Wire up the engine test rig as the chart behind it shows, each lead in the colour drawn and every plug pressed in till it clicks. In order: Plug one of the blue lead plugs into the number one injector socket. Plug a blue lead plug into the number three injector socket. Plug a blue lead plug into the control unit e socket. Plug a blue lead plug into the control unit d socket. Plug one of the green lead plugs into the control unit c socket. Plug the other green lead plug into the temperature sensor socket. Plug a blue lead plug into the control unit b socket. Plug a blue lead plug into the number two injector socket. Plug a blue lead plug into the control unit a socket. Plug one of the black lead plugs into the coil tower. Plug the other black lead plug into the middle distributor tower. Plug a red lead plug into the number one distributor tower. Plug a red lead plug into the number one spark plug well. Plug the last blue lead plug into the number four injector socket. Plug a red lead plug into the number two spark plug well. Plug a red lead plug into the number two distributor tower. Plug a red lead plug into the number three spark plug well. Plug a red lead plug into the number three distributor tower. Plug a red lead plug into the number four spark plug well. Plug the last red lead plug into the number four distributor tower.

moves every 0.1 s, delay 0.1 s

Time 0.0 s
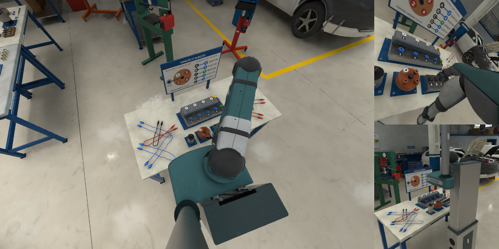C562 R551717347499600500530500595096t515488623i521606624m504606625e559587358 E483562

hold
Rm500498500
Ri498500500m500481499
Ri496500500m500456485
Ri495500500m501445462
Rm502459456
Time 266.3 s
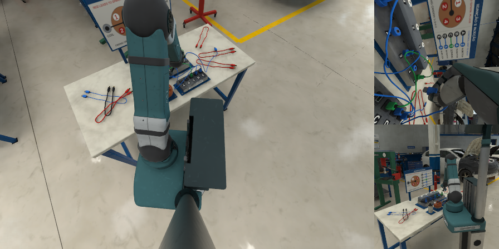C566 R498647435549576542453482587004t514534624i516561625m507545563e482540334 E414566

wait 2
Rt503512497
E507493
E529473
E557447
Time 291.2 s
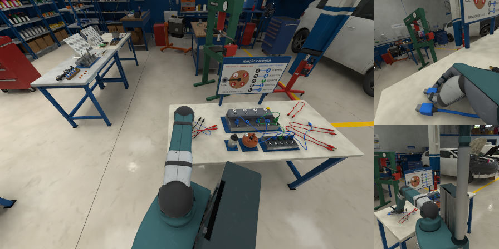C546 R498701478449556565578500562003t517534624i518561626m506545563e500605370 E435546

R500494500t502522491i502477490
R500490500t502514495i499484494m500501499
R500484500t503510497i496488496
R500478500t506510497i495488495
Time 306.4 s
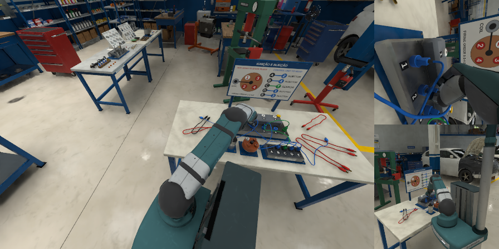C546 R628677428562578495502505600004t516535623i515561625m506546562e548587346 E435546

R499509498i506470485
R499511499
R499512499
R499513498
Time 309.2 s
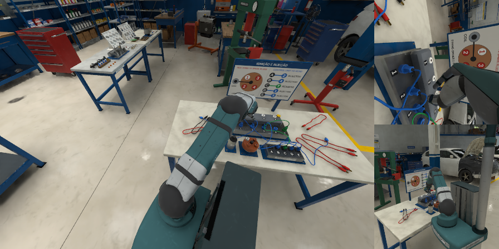C546 R618659425560580495499507600006t515532624i516562625m507544574e541571341 E435546

R487493492t500498501i500502501m500500501
R499501499499500501500t501507498i501494498m500500499
Rt499497501i499503501m500500501
hold
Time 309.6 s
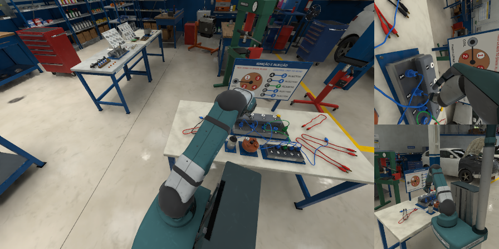C546 R613656422558582493498510600000t516536623i516558624m507544574e537564338 E435546

hold
hold
Rt500499500i500501500 B496500495
B483500483
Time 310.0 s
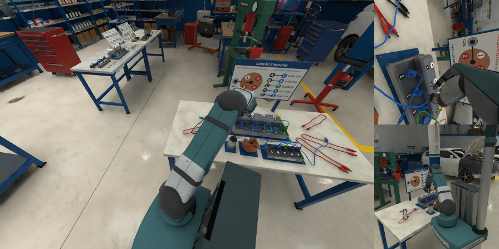C546 R613655422558582493498510599006t515532624i515562625m507544575e538564338 E435546

R501500499 B467501464
R504501498 B455503446
R504500498 B453503441
B460503451
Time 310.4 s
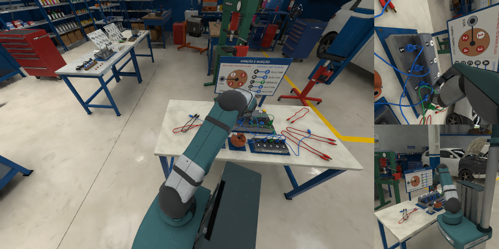C546 R613656422557582493498510600006t515532624i515562625m507544575e534564340 E435546

R497499501500500500500 B475502467
R498500501
R496500502
hold
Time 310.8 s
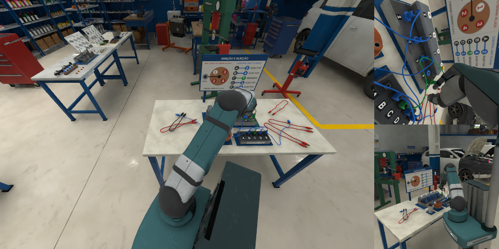C546 R613656423557582493498510600006t515532624i515562625m507544575e538564339 E435546

hold
hold
hold
hold
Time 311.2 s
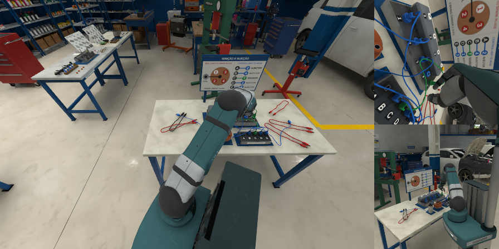C546 R613656423557582493498510600006t515532624i515562625m507544575e538564339 E435546

hold
hold
R482511488497499502500 B500500500
R465523477495499505500
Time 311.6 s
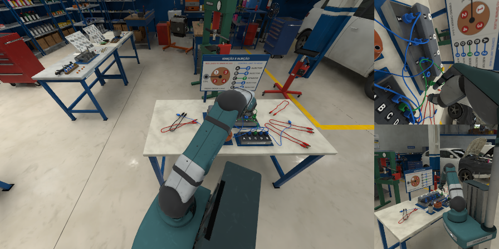C546 R612656422557582493498510599006t515532624i515562625m507544575e537564339 E435546

R460534474495498505500
R468539479495499504500
R477538485496499504500
R484532490497499503500
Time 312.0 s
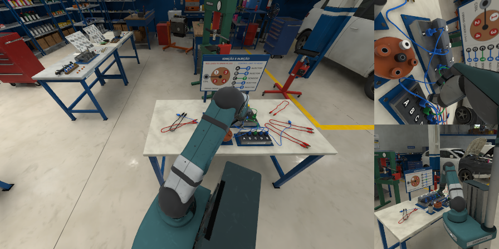C546 R597672412552585488495517598006t515532624i515562625m507544575e534561338 E435546

R488523493
R491518494499500501500
R495510497499500501500
hold
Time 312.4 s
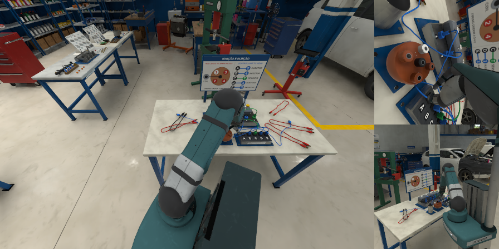C546 R593679409550585487494519598006t515532624i515562625m507544575e535563340 E435546

hold
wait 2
R504506499
R507512498500501500500
R509515498500502500500
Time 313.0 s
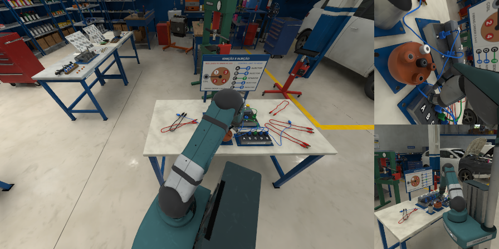C546 R594681409550585486494519598006t515532624i515562625m507544575e536565341 E435546

R509514498
R508514497500501500500
R507514498500501500500
R505509499
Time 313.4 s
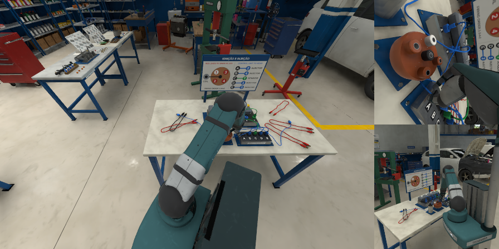C546 R597687408550586485496519598006t515532624i515562625m507544575e539570342 E435546

hold
hold
hold
Rt500505500i500496500
hold
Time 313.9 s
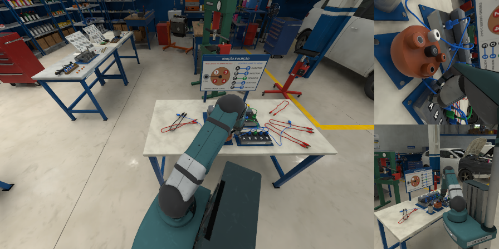C546 R598689408550585485497519598006t515532624i515562625m507544575e540570343 E435546

Rt500505500i500496500
Rt500505500i501496500
Rt500504500i501496500
Rt500504500i501495500
